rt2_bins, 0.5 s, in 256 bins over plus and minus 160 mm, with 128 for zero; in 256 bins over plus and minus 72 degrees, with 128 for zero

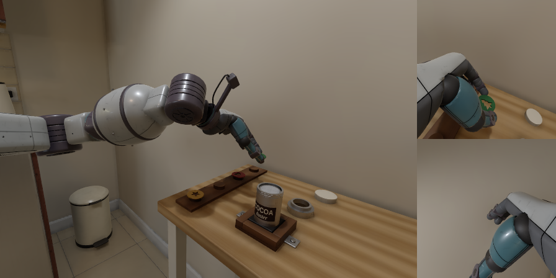R 708 -295 1298, 82 55 13, 57 -82 -11, 119, tips 21 -14 152, 30 130 154, 6 130 155. L 804 25 971, 38 -58 -72, -84 -54 -2, 21, tips 21 -29 153, 22 -87 154, 9 -54 84. Base. Camera 312 -223 1139, 73 64 -24, 66 -75 3

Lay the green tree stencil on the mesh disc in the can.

0 128 128 128 128 128 128 0 128 128 128 128 128 128 128 128 128 73 93 143 149 141 120 240 128 128 128 128 128 128 128 128 128 128 128 128
